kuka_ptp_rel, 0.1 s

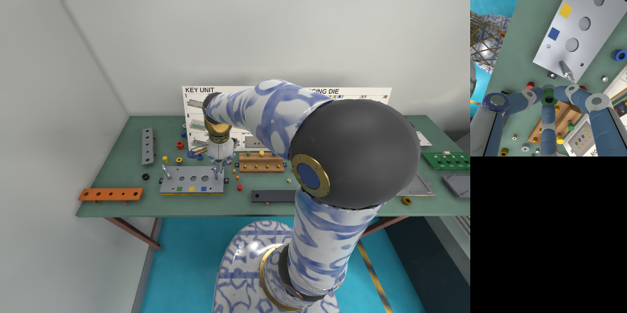R joints -51 7 -21 116 4 55 29, 382 203 167, 3 4 -100, 100 -2 3, 14, tips 0 -15 146, 14 7 146, -12 7 146. Torso joints 519. Base. Camera 15 151 687, 61 0 -79, 0 -100 0

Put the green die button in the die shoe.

PTP_REL {A1 -1.52, A2 3.18, A3 0.25, A4 -3.51, A5 0.96, A6 0.77, A7 2.41}
GRIP(0.5)
